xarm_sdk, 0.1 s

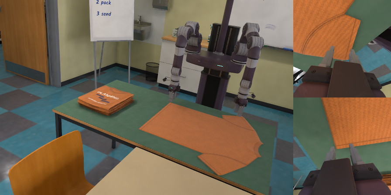R 385 -186 49, -1 0 -100, 100 0 -1, 46. L 295 291 52, 1 0 -100, -86 -51 -1, 50. Base. Camera 2051 386 820, -83 -39 -41, -46 88 10
right.set_servo_cartesian([385.2, -186.0, 49.3, -179.4, 0.1, 89.9])
right.set_gripper_position(416)
left.set_servo_cartesian([295.3, 291.0, 51.6, -179.7, 0.0, -59.1])
left.set_gripper_position(452)
base.move(0.0, 0.0, 0.0)

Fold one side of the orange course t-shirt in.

right.set_servo_cartesian([386.0, -185.7, 42.1, -179.4, 0.2, 89.9])
left.set_servo_cartesian([295.0, 290.3, 43.1, -179.7, 0.0, -59.1])
base.move(0.0, -0.2, 0.0)
